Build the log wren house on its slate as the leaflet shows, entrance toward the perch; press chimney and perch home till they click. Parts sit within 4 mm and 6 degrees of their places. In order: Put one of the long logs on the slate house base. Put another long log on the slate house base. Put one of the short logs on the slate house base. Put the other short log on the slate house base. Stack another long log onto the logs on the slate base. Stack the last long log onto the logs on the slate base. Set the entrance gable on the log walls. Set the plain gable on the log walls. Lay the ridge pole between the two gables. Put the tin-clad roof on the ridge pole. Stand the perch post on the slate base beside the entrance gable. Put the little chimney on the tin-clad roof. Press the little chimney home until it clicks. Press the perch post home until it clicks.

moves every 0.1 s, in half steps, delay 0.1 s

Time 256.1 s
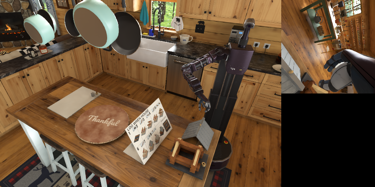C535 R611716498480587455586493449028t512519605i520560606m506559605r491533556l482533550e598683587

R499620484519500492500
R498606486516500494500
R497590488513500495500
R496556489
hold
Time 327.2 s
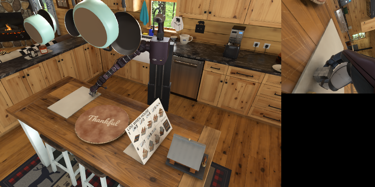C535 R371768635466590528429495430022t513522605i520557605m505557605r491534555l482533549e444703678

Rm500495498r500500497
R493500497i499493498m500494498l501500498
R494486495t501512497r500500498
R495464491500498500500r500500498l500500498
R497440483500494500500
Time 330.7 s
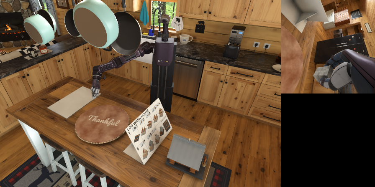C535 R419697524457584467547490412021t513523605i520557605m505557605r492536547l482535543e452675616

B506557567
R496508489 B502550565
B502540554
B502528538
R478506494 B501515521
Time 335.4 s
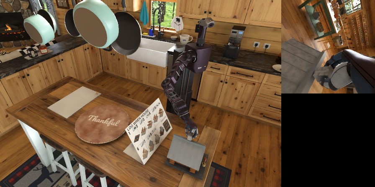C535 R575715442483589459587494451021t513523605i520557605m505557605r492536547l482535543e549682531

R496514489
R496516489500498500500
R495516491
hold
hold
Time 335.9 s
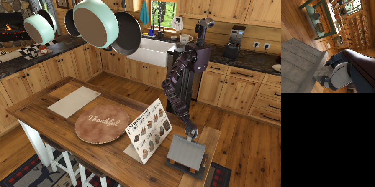C535 R575718442484589458588494452021t512523605i520557605m505558605r492536547l482535543e550683531

R496506489
hold
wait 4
R495508491
hold
hold
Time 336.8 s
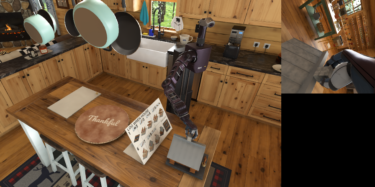C535 R575718442484589458588494452021t512523604i520557605m505558606r492536547l482535543e550683531

hold
Rt501506498i500497499m500497499
Rt501500500i500500501m500499500
Rt500498500i500502500m500502500
R494506488t500496500i500504500m500504500
Rt500489500i500510500m500511500r500500501l500500501
Ri500509500m500509500r500497503l501497503
Rt501493500i500505500m500505500r500499504l500499503
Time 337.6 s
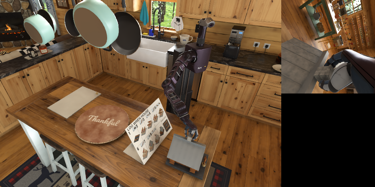C535 R575718442484589458588494452040t512514605i520566606m505567606r492536548l482534544e550683531

Rt501498500r500499506l501499505
Rm500499500r500499505l500500504
Rr500499504
R496498489r500500502
R496486489l500500501
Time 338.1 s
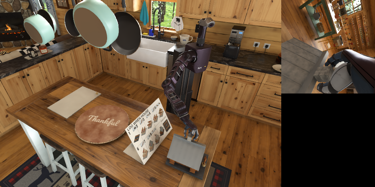C535 R575718442484589458588494452043t513512605i520567606m505567606r492534555l482533549e550683531

R498466490r500500501
R502440492501502498500
R517432492501506494500
R542446495502512487500
R570468498502518481500
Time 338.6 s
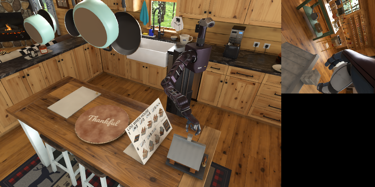C535 R579704442486590459585490449043t513512605i520567606m505567606r492534555l482533550e548679529

R588484497502522477500
R597492497501524474500
R599494496502524472500
R598494498502526472500
R600494499502526472500
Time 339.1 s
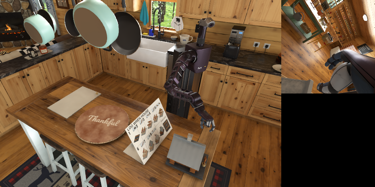C535 R601701443496593463571476434043t513512605i520567606m505567606r492534555l482533550e554683528

R599494500501526474500
R600496499501526474500
R600496499501526474500
R600496499502524472500
R589496500502522477500
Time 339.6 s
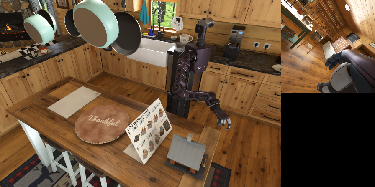C535 R627699445509593463547464420043t513512605i520567606m505567606r492534555l482533550e570690525

R567496498501516483500
R541500497501510489500
R516502494501504494500
R503504495
hold
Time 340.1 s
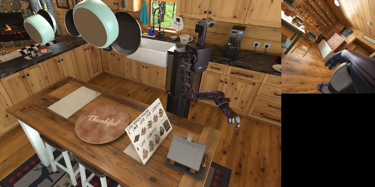C535 R639697445516591463534460415043t513512605i520567606m505567606r492534555l482533550e582693525

hold
hold
hold
R501504494
R502504492
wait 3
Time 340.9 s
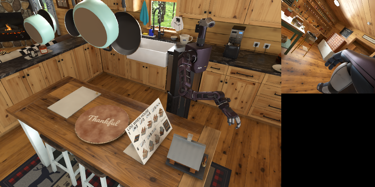C535 R640697445516591463534460415043t513512605i520567606m505567606r492534555l482533550e582693525

hold
B501502499
B503504496
B505508492
B506511488
B508514485
B510517482
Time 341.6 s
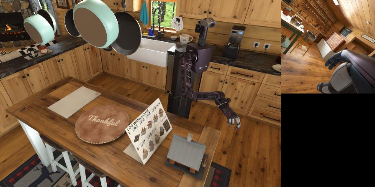C535 R639697444515591462532460414043t513512605i520567606m505567606r492534555l482533550e584693525

B513520479
B515523476
B516526473
B518529470
R500504496 B520532467
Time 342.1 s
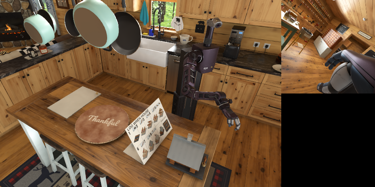C535 R638697441511591461525460412043t513512605i520567606m505567606r492534555l482533550e590693527

B522535463
B523537461
B525539459
B527542457
B528544453
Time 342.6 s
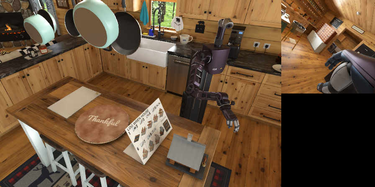C535 R634697438506591460512459409043t513512605i520567606m505567606r492534555l482533550e600693529

B530547450
B532549449
B533551447
B534551445
B536553443
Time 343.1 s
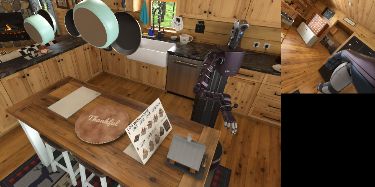C535 R629697433498591460494460409043t513512605i520567606m505567606r492534555l482533550e614693530

B537555442
B538557440
B539558438
B541561435
R500504487 B540561435
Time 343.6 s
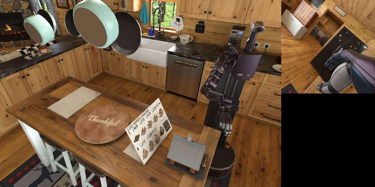C535 R622697429489591461474460412043t513512605i520567606m505567606r492534555l482533550e631692523

R493504492 B541562434
B541562434
B542562433
B543564432
B543563432
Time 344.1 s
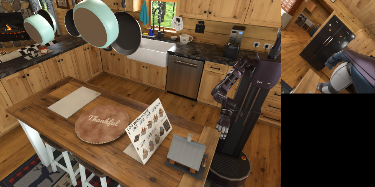C535 R615698424479592466453460421043t513512605i520567606m505567606r492534555l482533550e645693517

B543563432
R487500514 B544564431
R496504503500500500500 B545564433
B544563435
B543563433
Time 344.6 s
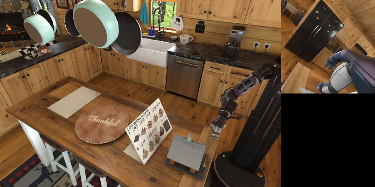C535 R605697423471591472435460436043t513512605i520567606m505567606r492534555l482533550e657694511

B541563432
B540561433
R502502496 B540561434
B540560435
B539560437
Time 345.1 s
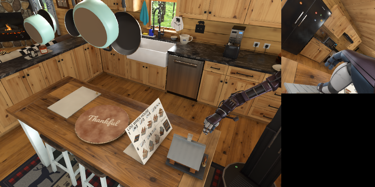C535 R596696432465591479421459455043t513512605i520567606m505567606r492534555l482533550e667693495

B538558439
B538557440
B538554440
B536552443
B533551446
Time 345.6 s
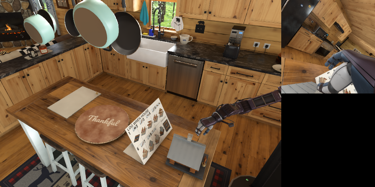C535 R585699433462592488412460474043t513512605i520567606m505567606r492534555l482533550e673694481

B532551447
B530548449
B530546451
B528544454
B527542457
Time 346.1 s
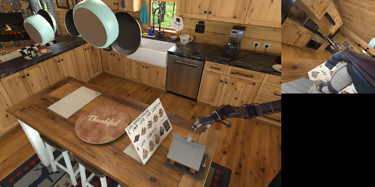C535 R582698436460591496409460491043t513512605i520567606m505567606r492534555l482533550e676694468

B525539459
B523536462
B521534464
R503498499 B519531468
B518528471
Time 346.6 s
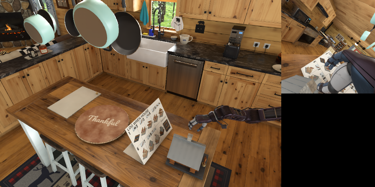C535 R578698441460592501409460504043t513512605i520567606m505567606r492534555l482533550e676694459

B516525474
B514522477
B512519480
B510516483
B508513486
